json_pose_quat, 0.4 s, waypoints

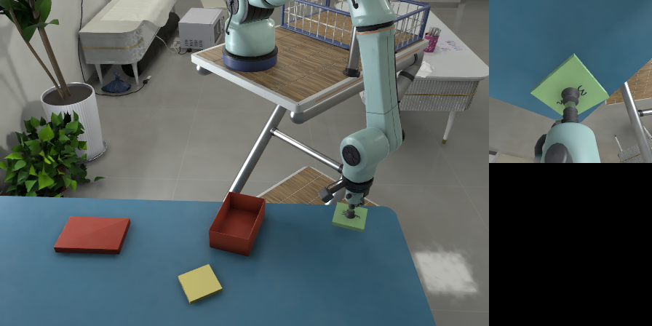R 420 471 61, 0 0 -100, 0 -100 0, 0. Camera 1114 843 778, -54 -59 -60, -74 68 0
{"arm": {"position": [0.420, 0.471, 0.061], "rotation": [0.001, -1.000, 0.000, 0.001], "gripper": 0.000}}

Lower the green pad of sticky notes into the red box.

{"arm": {"position": [0.479, 0.415, 0.098], "rotation": [-0.003, -1.000, -0.007, 0.002]}}
